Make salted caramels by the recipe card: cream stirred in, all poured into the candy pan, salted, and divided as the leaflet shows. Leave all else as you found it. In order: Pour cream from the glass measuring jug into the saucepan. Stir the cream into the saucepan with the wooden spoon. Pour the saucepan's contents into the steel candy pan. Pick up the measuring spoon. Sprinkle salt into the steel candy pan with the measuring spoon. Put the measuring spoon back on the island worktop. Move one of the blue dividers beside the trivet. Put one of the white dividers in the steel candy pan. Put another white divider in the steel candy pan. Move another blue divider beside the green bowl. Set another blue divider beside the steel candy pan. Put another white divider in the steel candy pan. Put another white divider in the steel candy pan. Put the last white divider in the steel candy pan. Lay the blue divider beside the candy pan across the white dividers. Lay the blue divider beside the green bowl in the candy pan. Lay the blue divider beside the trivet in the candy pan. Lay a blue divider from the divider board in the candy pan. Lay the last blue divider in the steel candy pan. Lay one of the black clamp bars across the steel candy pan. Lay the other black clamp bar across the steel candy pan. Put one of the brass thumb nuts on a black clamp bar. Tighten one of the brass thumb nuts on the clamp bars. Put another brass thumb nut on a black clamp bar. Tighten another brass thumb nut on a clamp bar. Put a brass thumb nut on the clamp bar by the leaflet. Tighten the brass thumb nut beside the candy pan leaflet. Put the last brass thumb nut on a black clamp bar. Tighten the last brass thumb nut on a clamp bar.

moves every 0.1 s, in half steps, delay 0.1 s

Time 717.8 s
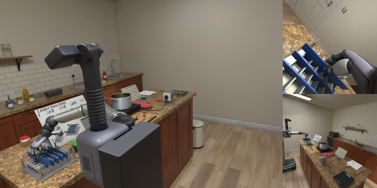C515 R346642490491599495444491417000t512535604i521544605m506545605r491536547e433584513

hold
hold
hold
hold
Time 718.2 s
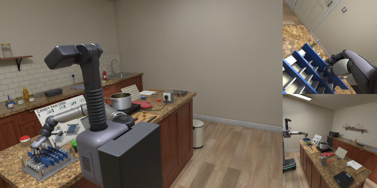C515 R346642490492600495444491417000t512535604i521544605m506545605r491536547e433584512

hold
hold
hold
R505494494498500498500
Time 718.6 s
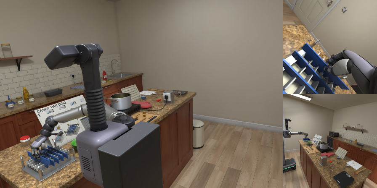C515 R346642490492600495444491417000t512535604i521544605m506545605r491536547e433584512

R505490494
R502490496
Rt506531482i495486493
R500494496
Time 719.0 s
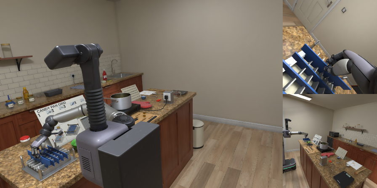C515 R347641490493600494444491418000t512535604i521544605m506545605r491536547e433584513

hold
hold
hold
hold
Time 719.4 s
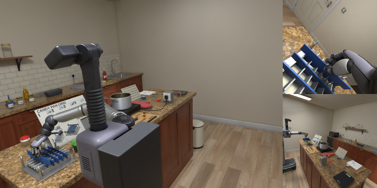C515 R346641490493600494444491418000t513535604i523543605m506545605r491536547e433583512

hold
hold
hold
hold
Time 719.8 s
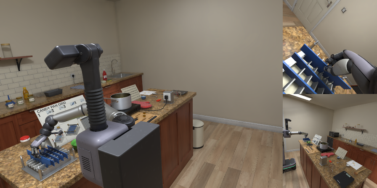C515 R346641490493600494444491418000t513535604i523543605m506545605r491536547e433583512

hold
hold
hold
Rt506531482i493485492m498485491
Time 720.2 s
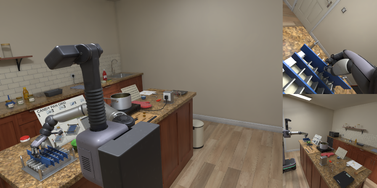C515 R346641490493600494444491418000t513535604i523543605m506545605r491536547e433583512

hold
hold
hold
R500498498
